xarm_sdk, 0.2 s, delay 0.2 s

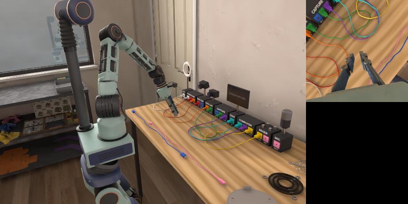R 470 159 105, 32 -24 -92, -61 -79 0, 23. Base. Camera -168 -969 685, 37 85 -36, 91 -42 -6
arm.set_servo_cartesian([470.1, 158.8, 105.4, -179.8, -23.6, -38.0])
arm.set_gripper_position(141)
base.move(0.0, 0.0, 0.0)

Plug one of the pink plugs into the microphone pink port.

arm.set_servo_cartesian([452.5, 60.8, 103.1, -180.3, -24.5, -45.7])
base.move(0.1, 0.1, 0.0)
